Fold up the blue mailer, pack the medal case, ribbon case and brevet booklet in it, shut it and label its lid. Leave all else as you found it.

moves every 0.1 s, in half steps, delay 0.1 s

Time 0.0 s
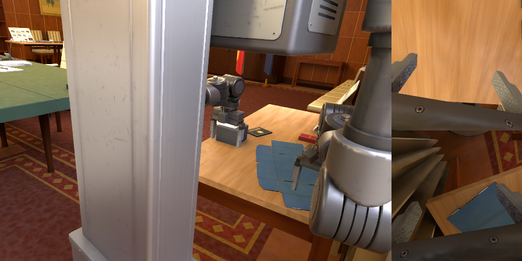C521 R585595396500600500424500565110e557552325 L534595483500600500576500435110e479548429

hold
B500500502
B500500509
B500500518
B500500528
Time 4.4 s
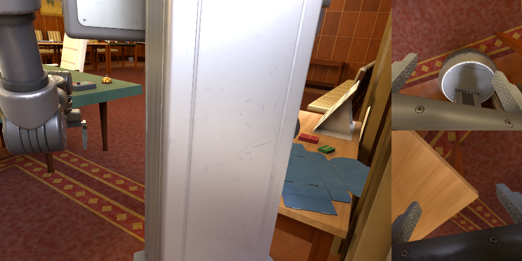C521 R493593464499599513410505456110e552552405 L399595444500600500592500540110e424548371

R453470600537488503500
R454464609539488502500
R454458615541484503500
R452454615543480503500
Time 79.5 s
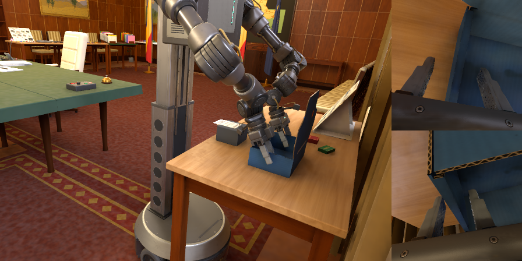C521 R575602468544585471554500584035e513514434 L607603518544585472445500416078e619531590

R467448503497480508500 L466406537480544511500e566442605
R475464494497472511500 L475420537478554512500e584410621
R481480488497468514500 L483436532483554511500e563420619
R482488484497466514500 L489446527483554508500e539436614
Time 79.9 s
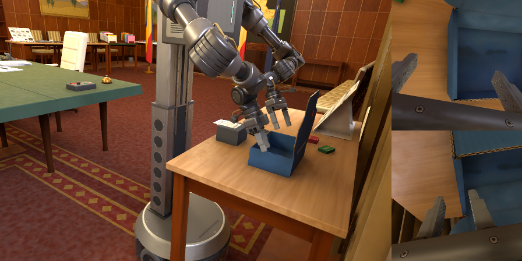C521 R569593468544587476542504591035e510508429 L602587525528583453426487434110e630519611

R477488481497460517500 L496436528486566497500e529434607
R472486474497450520500 L503422538488582484500e528418606
R470484468495442524500 L507420551494594473500e527408593
R468482469495438524500 L504436562499598470500e522408573
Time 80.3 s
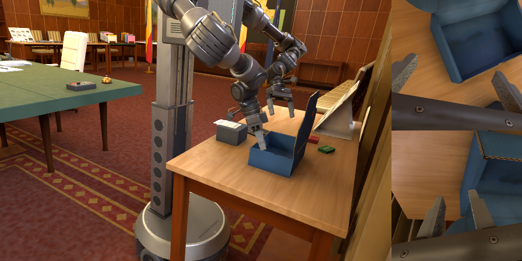C521 R565590464539591486513510599035e506499423 L601574531506579438404488475110e636505630

R467482468495436524500 L488486577518594469500e520432530
R466482464495436524500 L469544598538586470500e517466484
R466482464495438527500 L453592613555578468500e517500437
R466482464495438527500 L451610623560576465500e513522403
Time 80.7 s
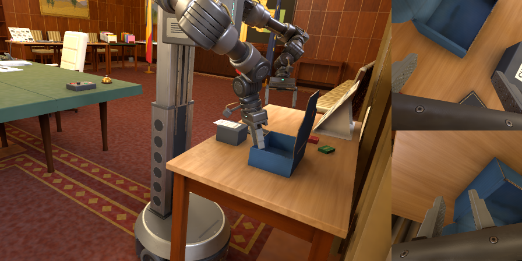C521 R558587458527596496470512595035e503489418 L598574547488587453406506534110e639497630

R467482465494438525500 L457612620560572465500
R464482462494436525500 L463610615556568466500
R463480464494436525500 L473604586543550473500
R463480464494438525500 L484600548526528484500
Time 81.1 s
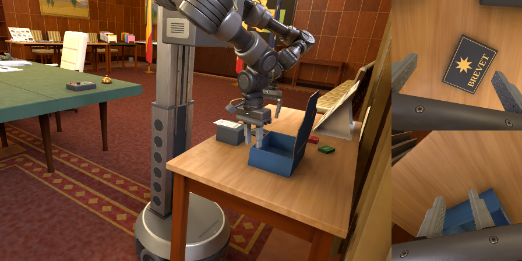C521 R552583451511599501433507573035e504481417 L590595569496600492433503574110e638506610

R473484471497452520500 L494578520513512493500
L500542508
R497498497498492504500
hold
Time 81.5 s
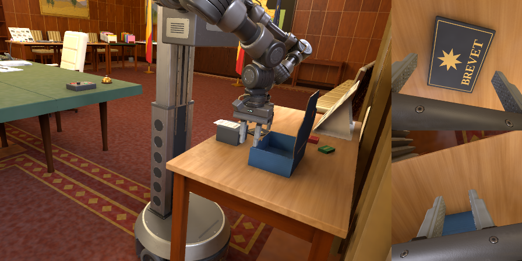C521 R547580446500600500415500553035e506477417 L589607573500600500440500580110e635513608

hold
hold
L500504500
L500520500
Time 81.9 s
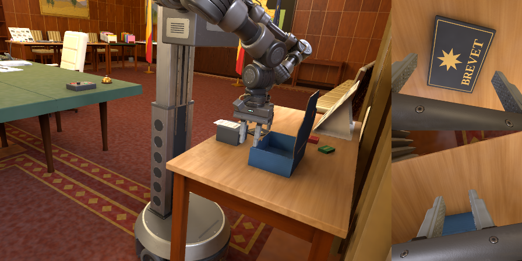C521 R547581446500600500415500553035e506477417 L589607573500600500440500580110e635513608

L500538503500498500500
L500544503
L501538501
L500522500
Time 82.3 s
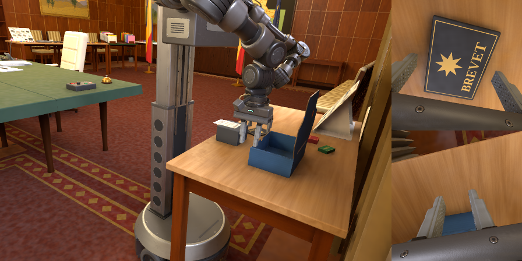C521 R548581446500600500415500553035e506477417 L589612573500600500439500579110e633516610

hold
hold
L500500500
hold
L500500500500500500477
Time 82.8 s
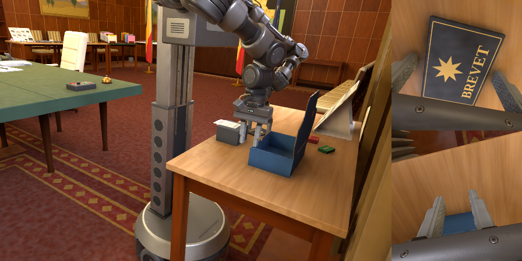C521 R547581446500600500415500553035e506477417 L589615573500600500439500579110e632517610

hold
hold
hold
L500500500500500500495
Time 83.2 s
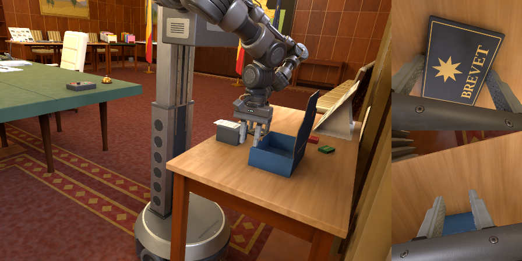C521 R547581446500600500415500553035e506477417 L589615573500600500439500579090e632517610

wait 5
L500484500e507490496
Re503494500 L500454500e517474489
L500422486500498500500e525458468
L501400458500492500500e527448433
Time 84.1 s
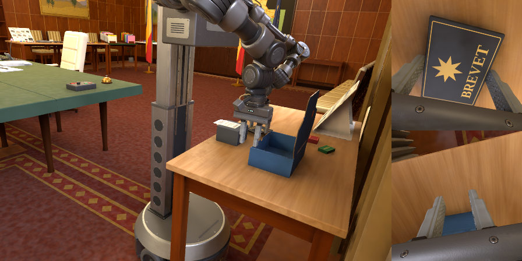C521 R548580446500600500415500553035e507477417 L589608573500600500439500579090e634513608

L504398425500486500500e526436393
L506404398500482500500e520418363
L508426380501480499500e507418356
L507454364501480499500e490426358
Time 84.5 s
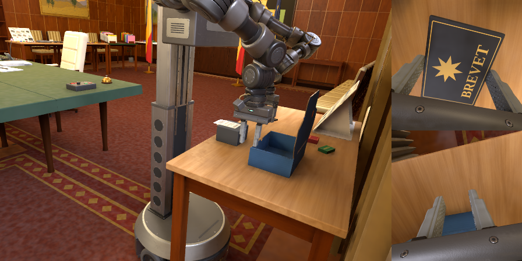C521 R548580446500600500415500553035e507477417 L590590556500600499431501572090e638499586

L507478359500480500500e474452379
L507490353500480500500e466470394
L507494350499480501500e457486405
L507494350499480501500e450490407
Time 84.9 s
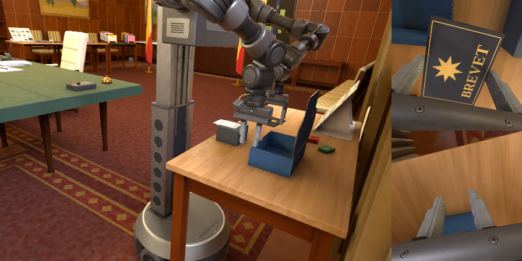C521 R547581446500600500415500553035e507477417 L591588528500600500422500562090e632492564

L511506360499480499500e447500418
L515528382499484499500e445514430
L515538417499490499500e455520452
L511526459
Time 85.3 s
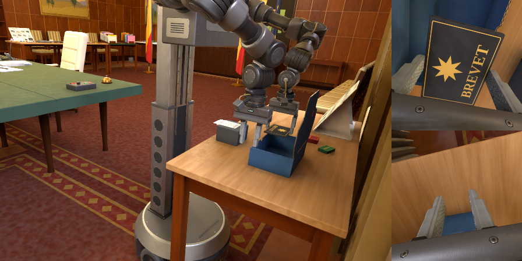C521 R547581446500600500415500553035e507477417 L593590507500600501416500554090e624493553

hold
hold
hold
L500498500
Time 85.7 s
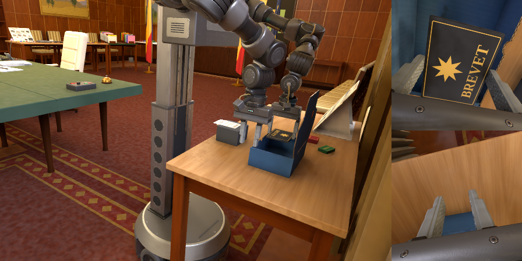C521 R548581446500600500415500553035e507477417 L594592504500600500415501553090e621494550

hold
hold
L499500499
hold
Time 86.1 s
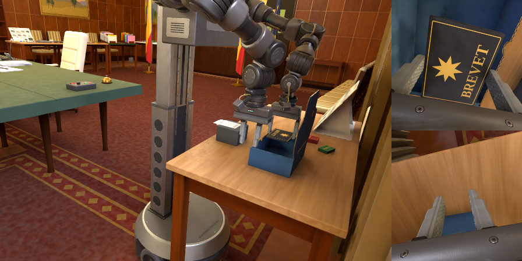C521 R547581446500600500415500553035e507477417 L594592503501600500416501553090e621494550

hold
L500498500
hold
L503506500
L509542497
L513582496
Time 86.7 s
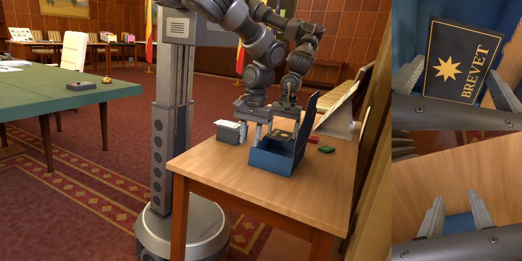C521 R547581446500600500415500553035e507477417 L594592503501600500416501554090e621494549

L511600498
L507590499
L501566499
L500544500
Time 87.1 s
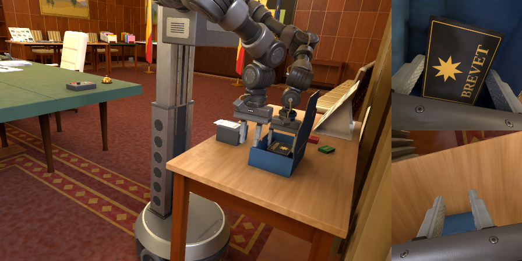C521 R548581446500600500415500553035e507477417 L596610503500600500416500554090e614507549

L500522500
hold
hold
hold
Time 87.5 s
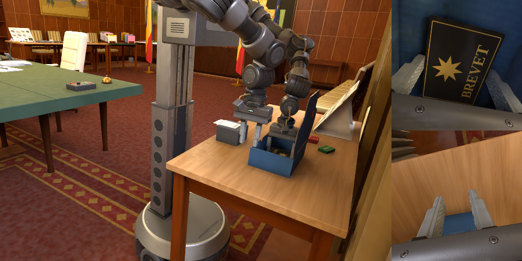C521 R547580446500600500415500553035e507477417 L596614503500600500416500554090e612508549

hold
L500500500500500500511
hold
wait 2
L500498500
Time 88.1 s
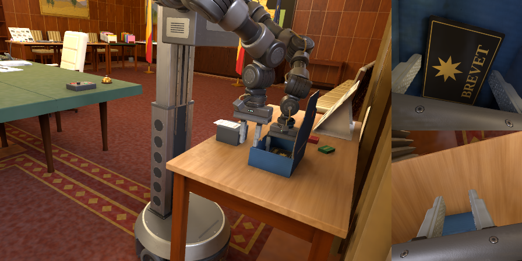C521 R547581446500600500415500553035e507477417 L596615503500600500416500554101e612508549

L499496501
L499488501
L497460503e521468499
L493426504
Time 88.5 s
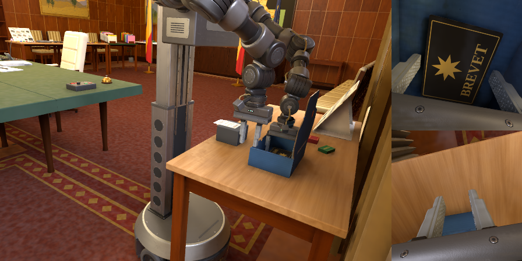C521 R547581446500600500415500553035e507477417 L596613503500600500415500553101e613508549

L484390509
L481376521500496500500
L501398554500474500500
R499500501 L531440591501450501500
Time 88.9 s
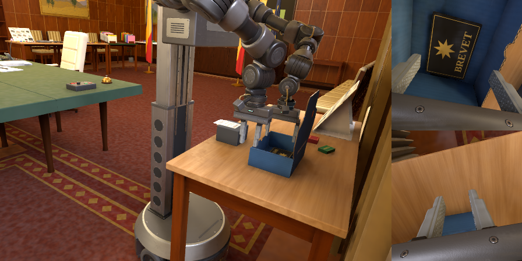C521 R547581446500600500415500553035e507477417 L593591507501600499413501549101e623495552

L560478622501428501500e574496614
L571494634501418501500e571500631
L574502639501414501500e564500643
L575502635500414500500e552500649
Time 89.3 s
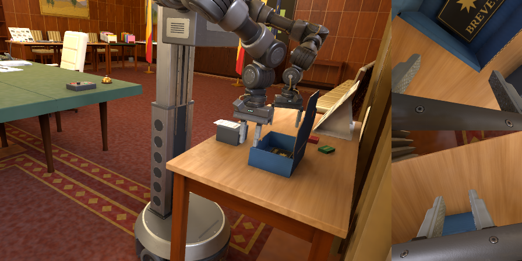C521 R548581446500600500415500553035e506477417 L604588527501600500400501508101e634494569

L586504617500416500500e540496644
L599506596500416500500e526494630
L621514567501414501500e515492601
L637518546501414501500e508494572
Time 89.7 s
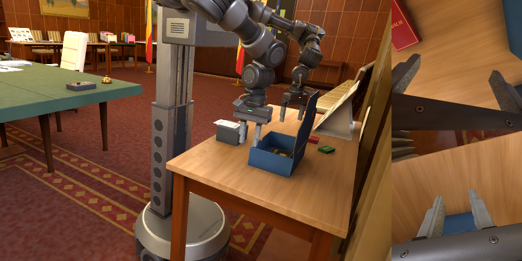C521 R547580447500600500415500553035e506477417 L624589550500600500415500447101e643493601

L636526531500422500500e503498544
L622534525501432499500
L579554516501456499500
L539568507499478499500
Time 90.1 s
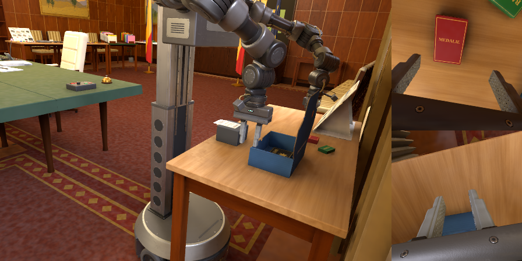C521 R547581446500600500415500553035e506477417 L646594555500600501445500417101e643493607

L510552502499494499500
L501524499
hold
hold
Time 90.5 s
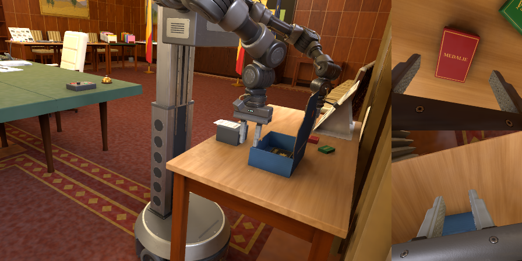C521 R547581446500600500415500553035e506477417 L649603556500600500450500414101e641499605

hold
L501518501500500500481
L503538503500498500500
L500548503
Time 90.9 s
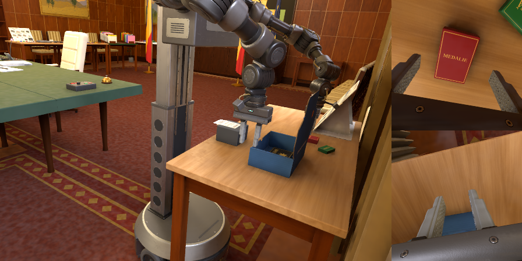C521 R547581446500600500415500553035e507477417 L649605556500600500450500414099e641499605

L499542501
L500536500
L499532501
L500522500
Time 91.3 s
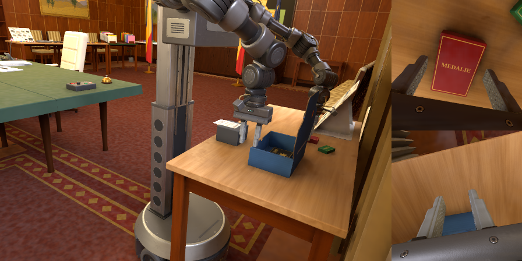C521 R547581446500600500415500553035e507477417 L649613556500600500450500413082e639504603

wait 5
L499500501
hold
hold
L500500500500500500473
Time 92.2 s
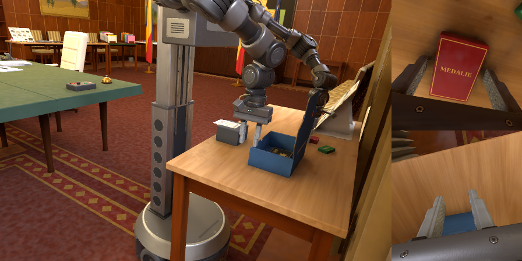C521 R547581446500600500415500553035e506477417 L649615556500600500450500413082e638506602

hold
hold
hold
hold
hold
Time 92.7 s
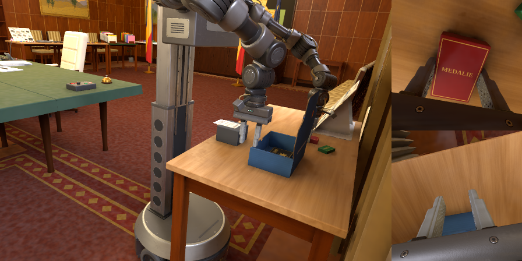C521 R547581446500600500415500553035e507477417 L649615556500600500450500413058e638506602

hold
L500500500500500500496
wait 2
L500484500
L499454501e515468513
L483428497500510500500
L454414492500528500500
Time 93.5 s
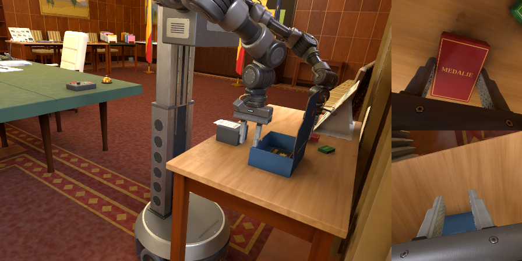C521 R548581446500600500415500553035e507477417 L648608556500600500449500414058e640501604

L417418482500548500500
L390428477500564500500
L375440469501576501500e507476463
L372448464501580501500e502480438
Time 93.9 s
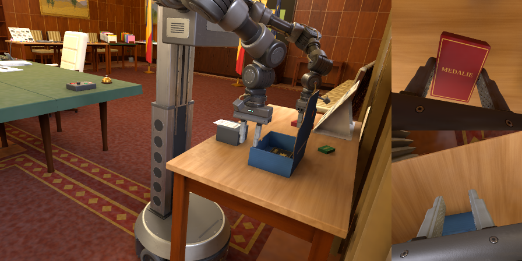C521 R547581447500600500415500553035e507477417 L629594552501600500420501439058e642495604

L384458444501578501500e494488412
L401472415500578500500e482494385
L418484390500580500500e470498366
L429490375500580500500e459492357
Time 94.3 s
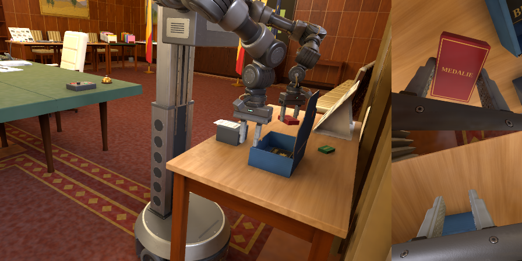C521 R547580447500600500415500553035e507477417 L610588538501600500401501487058e640493584

L432492369500578500500
L433492368500578500500
L441506379500572500500
L458526397500560500500
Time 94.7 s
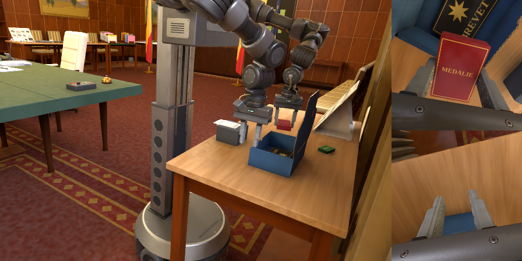C521 R547581446500600500415500553035e507477417 L599587516500600500405500532058e632492564

L477534429497540500500
L491524464
hold
L503500503500500500500
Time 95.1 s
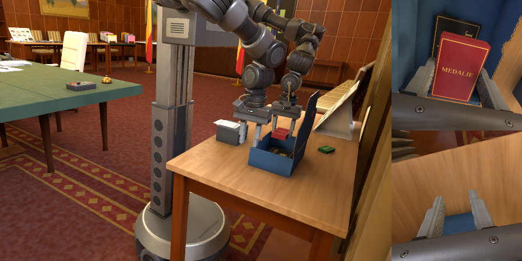C521 R547581446500600500415500553035e507477417 L594592503500600499416501554058e622494550

hold
hold
L506540497
L511578495
